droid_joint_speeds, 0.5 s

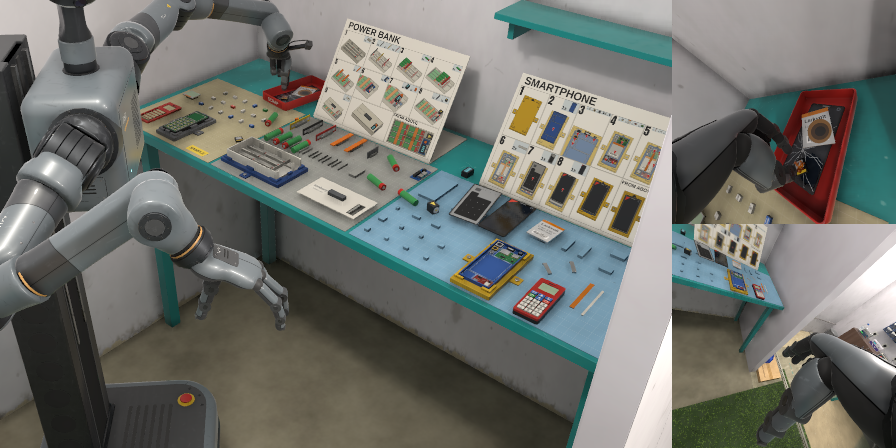R joints -35 57 60 132 82 -86 6, 350 -493 254, 0 0 -100, 100 0 0, 96, tips 17 -13 122, 29 106 123, 6 107 125, -18 107 121. L joints 60 92 -94 47 -89 53 -114, 458 780 57, -1 -7 -100, -2 -100 7, 7, tips 17 -30 123, 25 -63 125, 6 -44 75, -13 -40 67. Torso joints 666. Base. Camera 400 -1381 1026, 9 82 -57, 100 -9 2

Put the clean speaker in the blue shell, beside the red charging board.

[0.00, 0.00, 0.00, 0.00, 0.00, 0.00, 0.00, 0.00, 0.000, 0.000, 0.000, 0.000, 0.000, 0.000, 0.000, 0.000, 0.000, 0.000, 0.000, 0.000, 0.15, 0.51, 0.03, 1.03, -0.46, 0.33, 0.84, 1.00, 0.000, -0.004, -0.001, -0.001, 0.006, -0.001, 0.000, 0.001, 0.001, 0.000, 0.001, -0.001, 0.000, 0.000, 0.000, 0.000]
